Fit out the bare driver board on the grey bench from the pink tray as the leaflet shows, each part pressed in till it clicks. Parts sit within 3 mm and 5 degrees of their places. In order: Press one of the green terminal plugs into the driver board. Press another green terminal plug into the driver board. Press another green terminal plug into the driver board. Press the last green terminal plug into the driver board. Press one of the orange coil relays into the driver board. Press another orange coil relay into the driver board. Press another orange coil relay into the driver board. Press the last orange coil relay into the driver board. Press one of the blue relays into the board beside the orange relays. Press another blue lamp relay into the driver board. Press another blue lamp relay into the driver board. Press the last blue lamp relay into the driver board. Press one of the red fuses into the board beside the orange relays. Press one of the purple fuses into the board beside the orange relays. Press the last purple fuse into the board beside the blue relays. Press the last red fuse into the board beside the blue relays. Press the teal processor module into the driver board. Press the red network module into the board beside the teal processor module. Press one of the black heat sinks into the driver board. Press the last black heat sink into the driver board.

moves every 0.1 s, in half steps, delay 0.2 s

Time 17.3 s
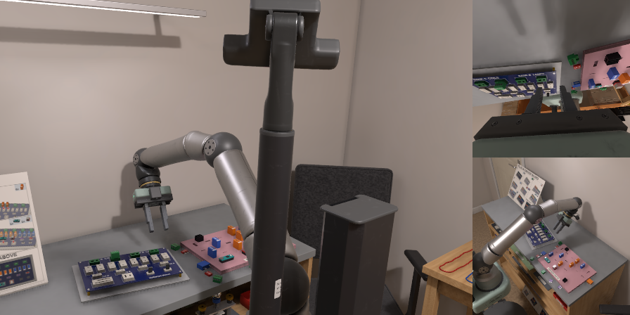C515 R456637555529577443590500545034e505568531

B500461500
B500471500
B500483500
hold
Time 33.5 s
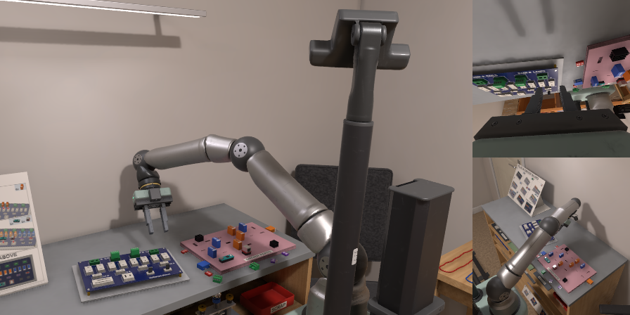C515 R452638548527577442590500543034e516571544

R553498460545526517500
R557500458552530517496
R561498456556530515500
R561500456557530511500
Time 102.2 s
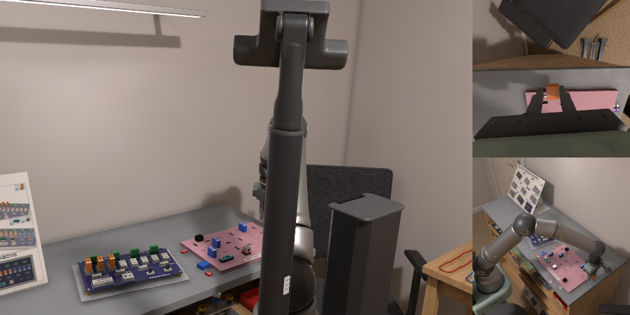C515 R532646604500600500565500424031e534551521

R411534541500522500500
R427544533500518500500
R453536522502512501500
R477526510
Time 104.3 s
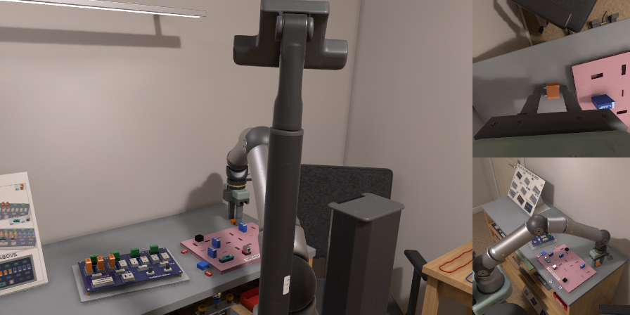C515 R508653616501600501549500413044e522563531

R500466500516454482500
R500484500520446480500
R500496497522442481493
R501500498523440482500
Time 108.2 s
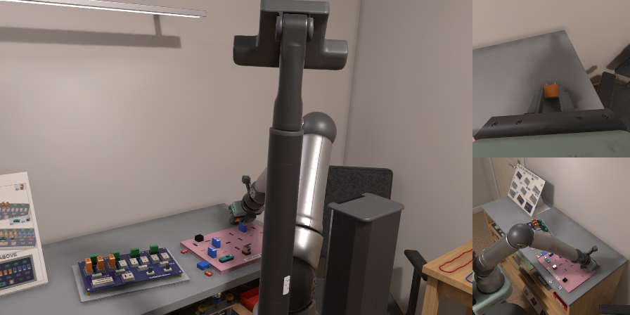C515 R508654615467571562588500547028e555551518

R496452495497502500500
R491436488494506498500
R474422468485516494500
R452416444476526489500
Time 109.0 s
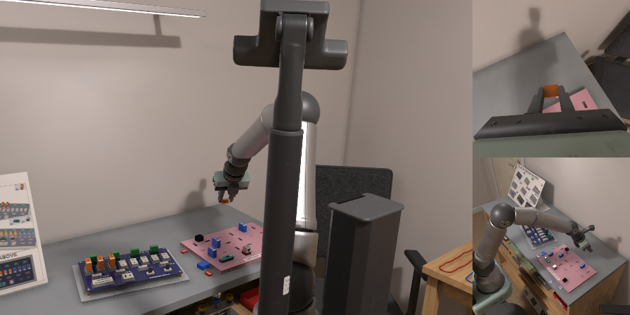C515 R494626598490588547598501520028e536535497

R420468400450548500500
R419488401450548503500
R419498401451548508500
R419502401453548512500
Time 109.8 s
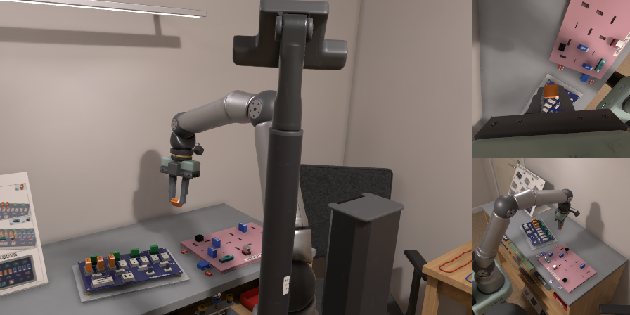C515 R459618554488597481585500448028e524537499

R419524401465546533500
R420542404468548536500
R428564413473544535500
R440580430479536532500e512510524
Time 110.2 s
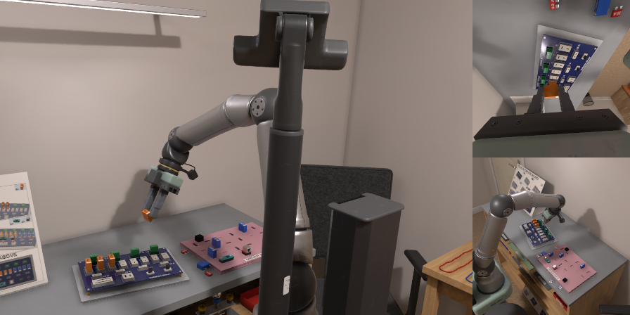C515 R441622532456583466562501421028e525535495

R464582455487526520500e509520544
R484572478494514511500
R494548491
R500524497
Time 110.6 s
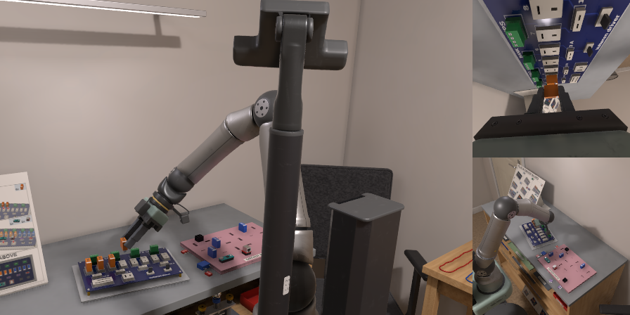C515 R432639521437571468545501411028e526538503

R501510498
R500506500
hold
R500502500
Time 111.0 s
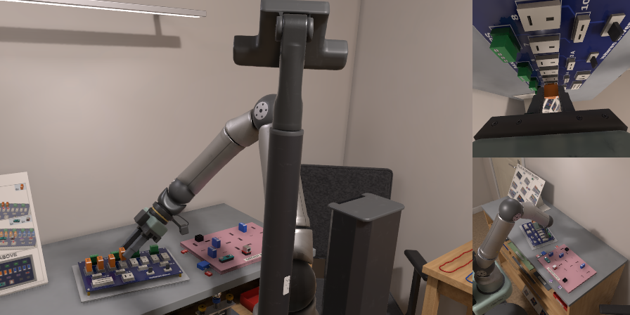C515 R432643521436570469545501411028e526540505

hold
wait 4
R500504500498502499500
R500508500
R500510500
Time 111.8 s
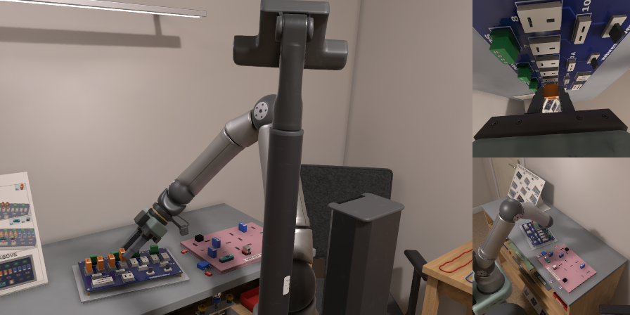C515 R432643521436571469544500410028e526540506

R500510500
R500512500
R498516499
R497520498
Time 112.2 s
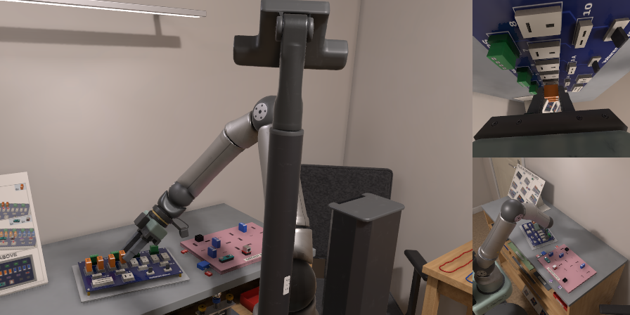C515 R432645521436570468544500410028e526541507

R497522498
R497518498
R497516498
hold
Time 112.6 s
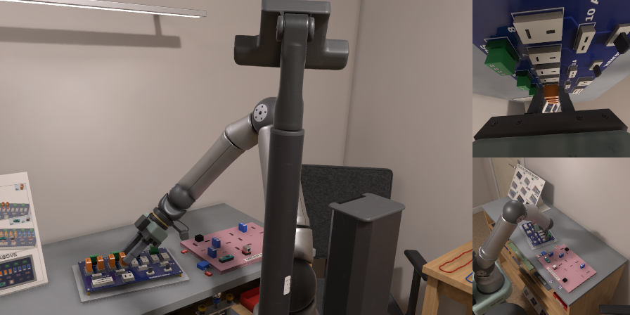C515 R432646521436570468544500410028e526542509

hold
R497510498
R498504499
R500502500
R500498500
hold
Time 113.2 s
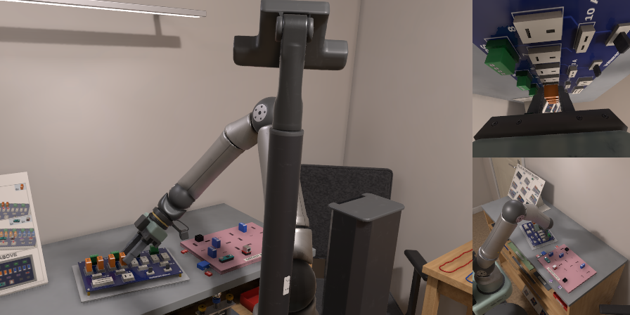C515 R432646521436570469544500410028e526542508

hold
R500498500500500500513
hold
hold
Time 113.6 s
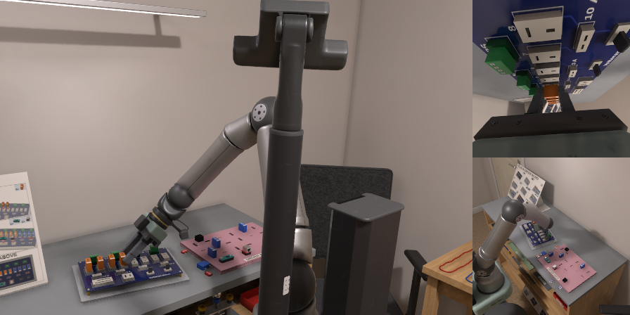C515 R431646521437571469544500410039e525541508

hold
R506488502
R512468504501500498500
R532454511503496492500
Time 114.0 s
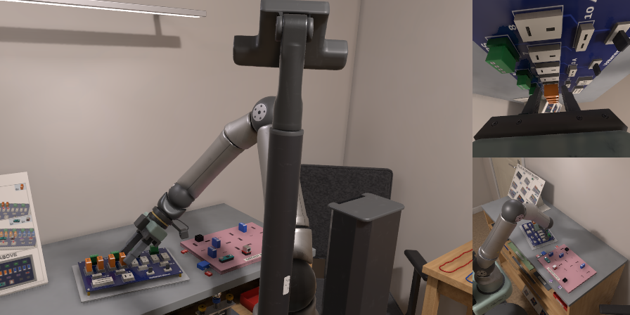C515 R432645521437571469544500410041e526541506

R558450523508492486500
R583460533510492483500
R601480539511490478500
R609498545514488475496
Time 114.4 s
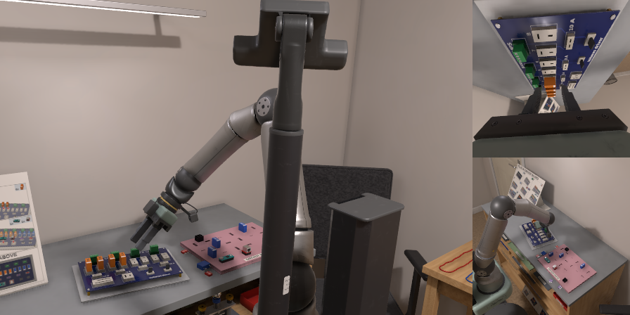C515 R444635526444578470548501412041e528534494

R613502546514488475500
R613502546514488475500
R612502544515488476500
R604506541516488479500
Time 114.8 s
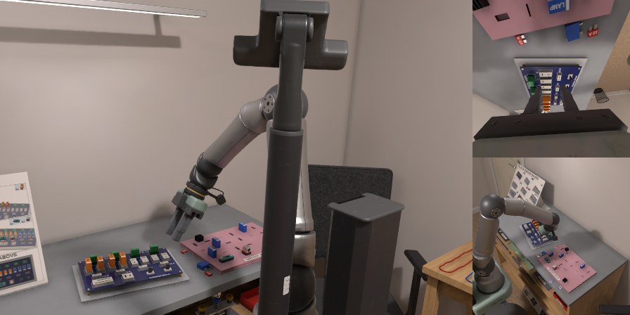C515 R469634536462589475555500417037e531531487

R592512537514490481500
R567526528509492484500e513502510
R539542515506496489500
R517544508504498495500
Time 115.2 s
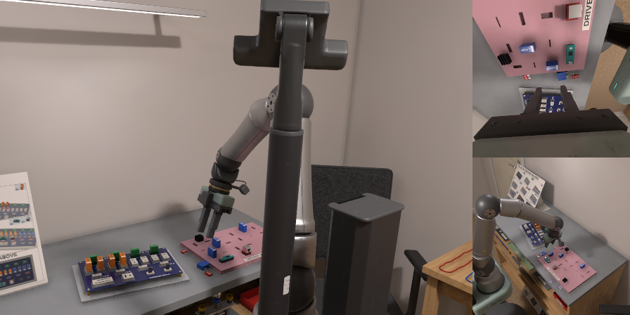C515 R488637543476595482561500421037e534531486

R504532501
R502518501
hold
hold
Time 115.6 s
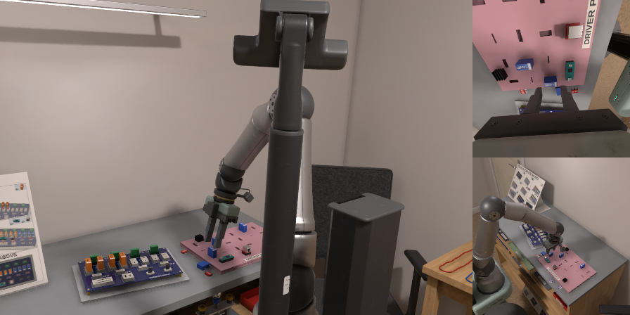C515 R491644544478596483562500422037e534532490

hold
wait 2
R500512500
R502524501498500499500
R502528501
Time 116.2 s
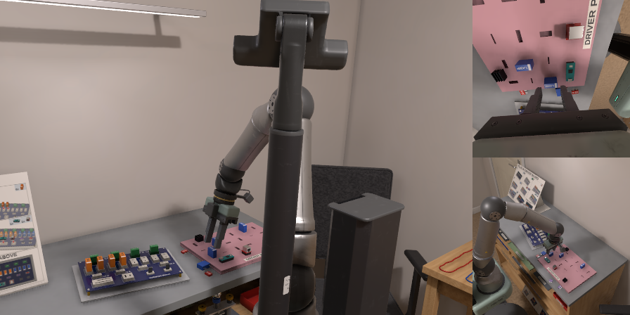C515 R491645544478596483562500422037e534532490

R500526500
R500520500
R499514502
R500508500
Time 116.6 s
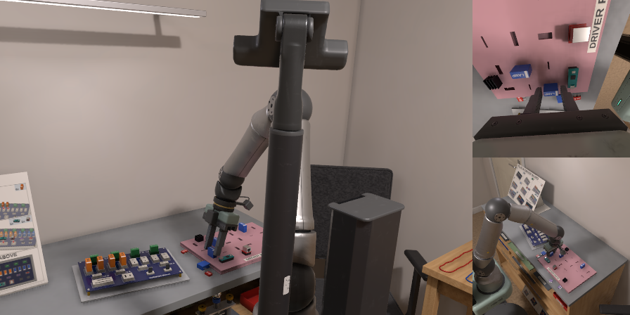C515 R491651544479596482562499422037e534534495

hold
R502500501
R500500503500500500463
R500500500
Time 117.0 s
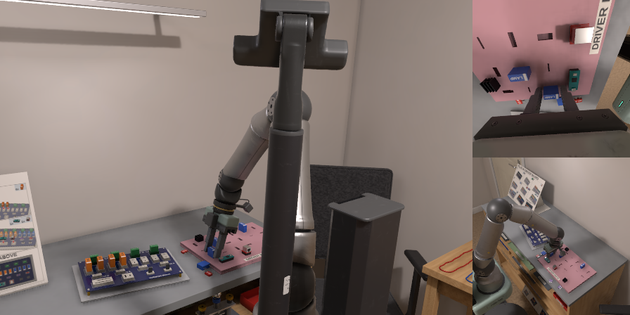C515 R491652544479596482562499422037e534534495

hold
hold
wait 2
R500478500
R496454499
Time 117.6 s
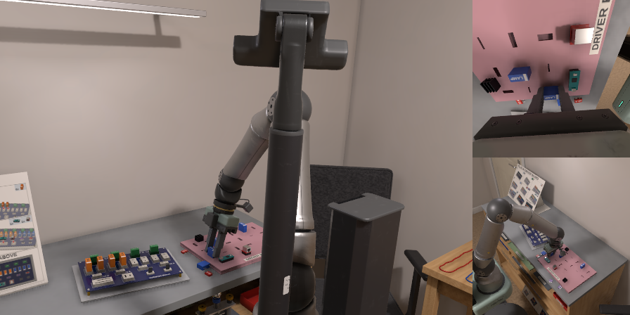C515 R491652544479596482562499422028e534534495

R480434493500502500500
R459428484500506500500
R431444473500508500500
R406466462500510500500
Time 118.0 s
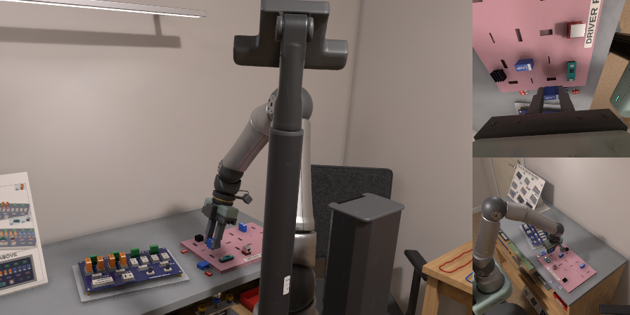C515 R488641544479596483561500421028e533531486

R391486458499512502500
R387496457500512503500
R387500457502512501500
R388502456500512500500e470510520
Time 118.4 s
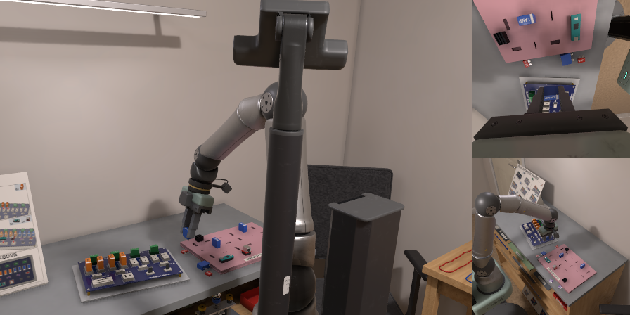C515 R466634535477596485554500416028e527530484

R399508461499512502500e471512525
R419518468500510503500
R447532477500506503500
R473542489
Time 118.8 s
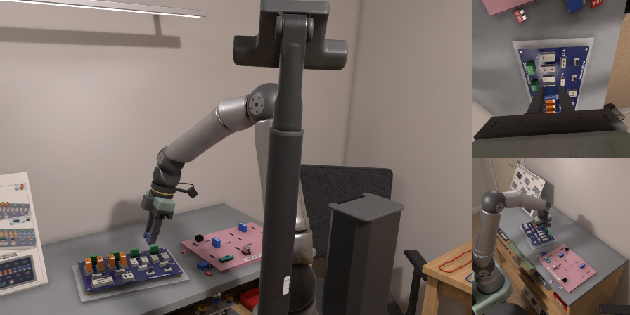C515 R443636526476596487546500411028e519533489

R491534498500502500500
R499520502
R502510501
hold
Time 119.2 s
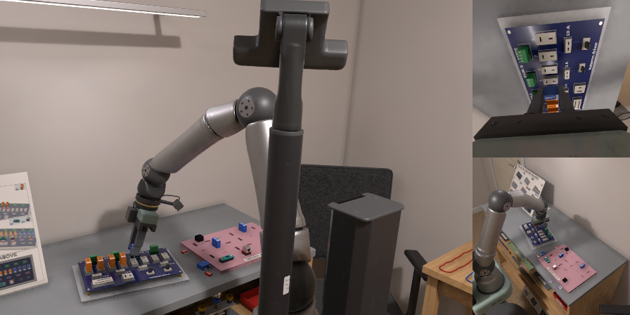C515 R437643524475596488544500410028e516535493

R500502500
R500502500
hold
hold
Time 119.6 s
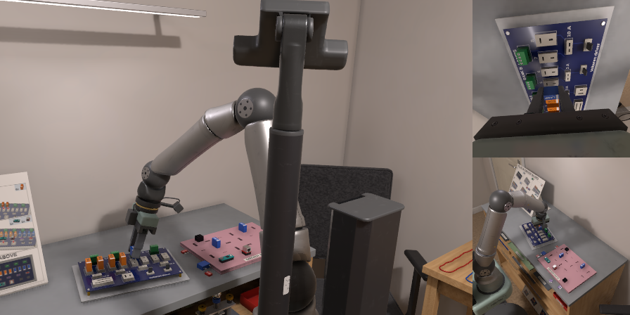C515 R437644524475596488544500410028e516536493

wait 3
R500504500
R500510500500498500500
R500510500
R500508500
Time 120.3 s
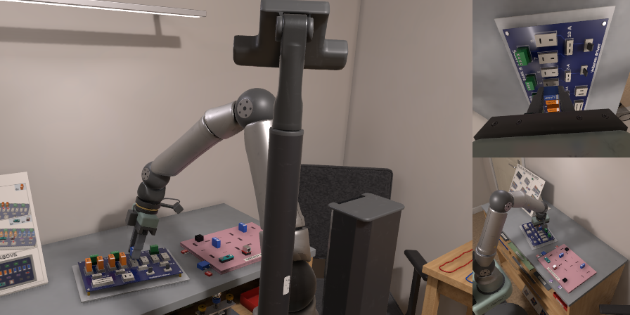C515 R438645524475596488545500411028e515536494

R500512500
R498518499
R498522499
R498526499
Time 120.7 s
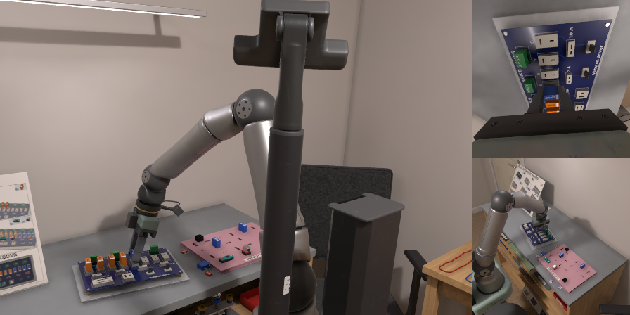C515 R438647524475596488545500411028e515536495

hold
R498520499
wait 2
R498512499
R498504499
R500500500
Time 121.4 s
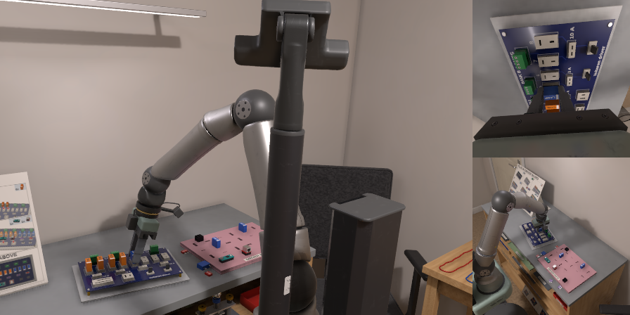C515 R438648524475596487545500411028e515537495

R500498500
hold
hold
R500498500500500500513
hold
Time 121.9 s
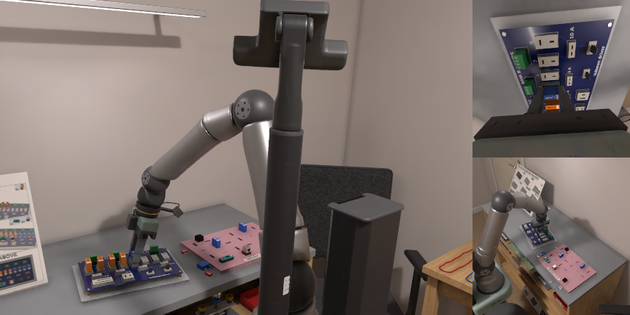C515 R438647524475596487545500411028e514537495

R500498500
hold
R505486504
R512462507
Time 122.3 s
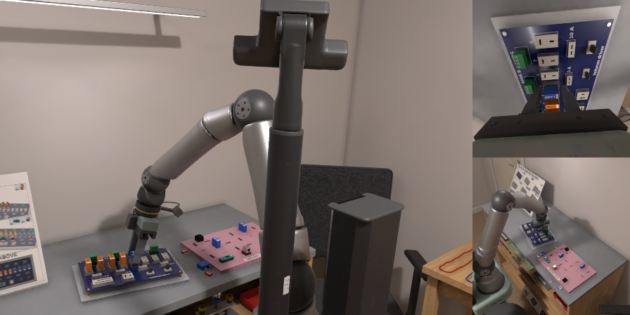C515 R438647524475596487545500411041e515537495

R531446519502498501500
R555442537500494500500
R579456552498490499500
R593480563500490500500e540494500
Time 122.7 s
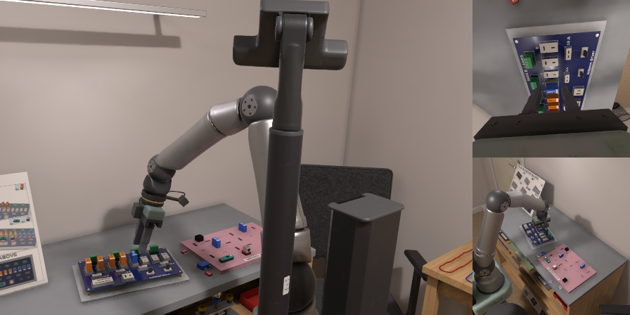C515 R445636529475596487547501412041e520533489

R601496569500490500496
R605502570498488499500
R604502568500488500500
R603500570500490500500
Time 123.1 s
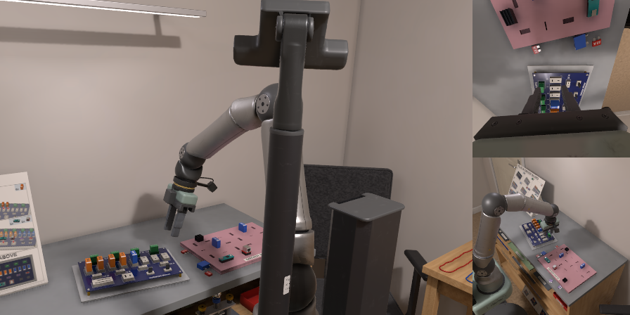C515 R467634543476596485554500416037e529532490

R595504564500490497500
R583514556501492498500
R564528541500494500500
R536540525500496500500e517516533
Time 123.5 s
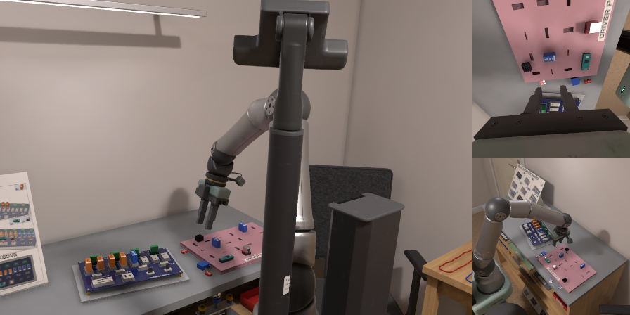C515 R488635557478596484561500420037e534534495

R514542511e511514528
R506530502
R500516500
hold
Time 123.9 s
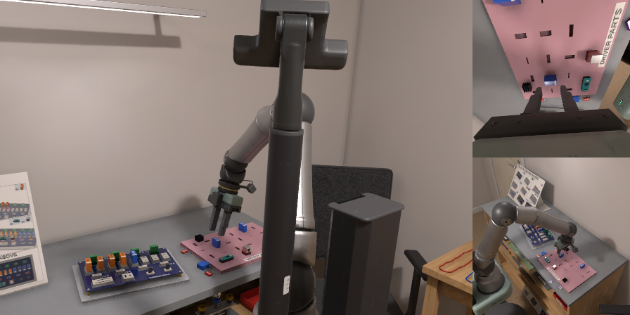C515 R493643561478596483562500422037e537537501

hold
R500500500
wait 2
R500512500498500499500
R499526502
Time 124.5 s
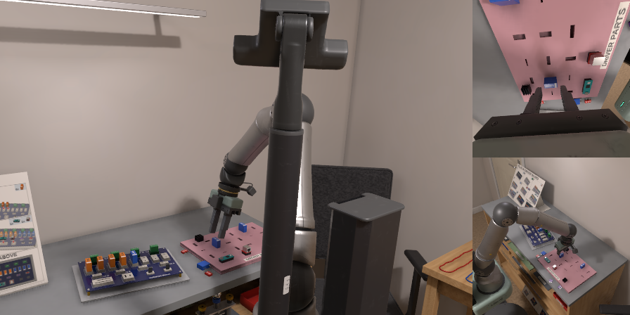C515 R493644561478596483562500421037e537537502

R499530502
R500526500
R500522500
R500516500
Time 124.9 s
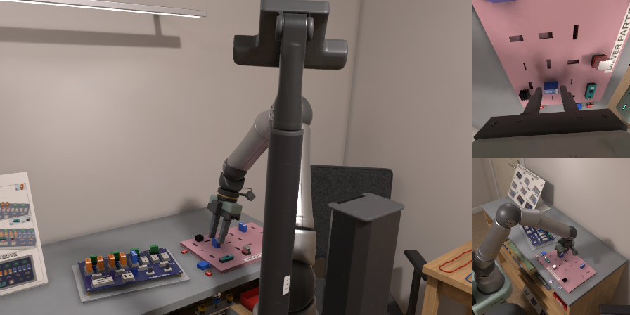C515 R493650561479596482562499422037e536539505

hold
R500502500
R500502500500500500463
hold
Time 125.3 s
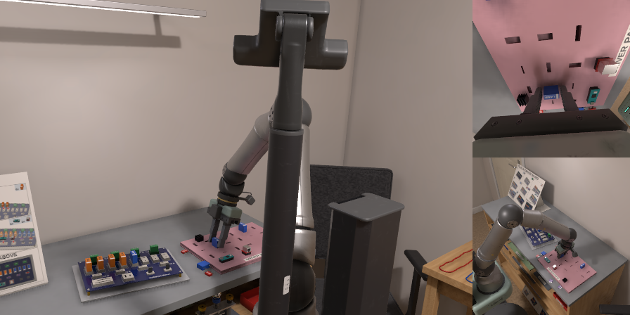C515 R493652561478596482562500421037e536540507

R500500500
hold
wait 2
R500478500
R497454498
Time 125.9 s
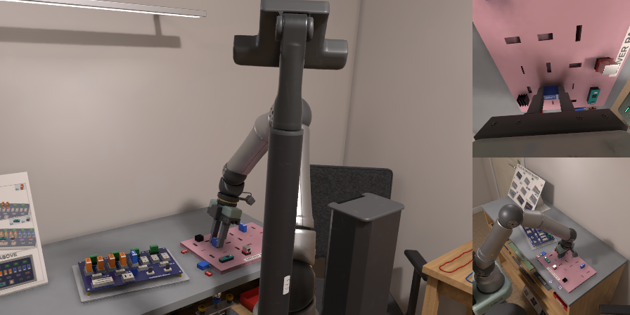C515 R493652561478596482562500422028e536540507

R482434487500502500500
R462426474500504500500
R434442455500506500500
R413468439500510500500
